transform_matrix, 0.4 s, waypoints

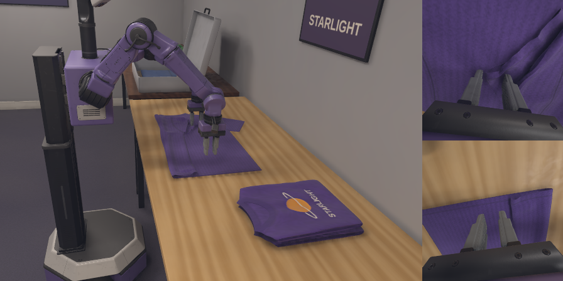R 481 -400 903, 0 0 -100, -100 0 0, 25. L 553 97 817, 0 0 -100, -100 1 0, 37. Base. Camera 118 -1516 1494, 28 86 -42, 96 -28 6
right matrix: -0.002 -1.000 -0.001 0.481 -1.000 0.002 0.001 -0.400 -0.001 0.001 -1.000 0.903; gripper: 0.025
left matrix: -0.006 -1.000 -0.001 0.553 -1.000 0.006 0.005 0.097 -0.005 0.001 -1.000 0.817; gripper: 0.037
base: 0.000 0.000 0.000

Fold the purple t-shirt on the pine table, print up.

left matrix: -0.006 -1.000 0.000 0.549 -1.000 0.006 0.004 0.097 -0.004 0.000 -1.000 0.817; gripper: 0.033
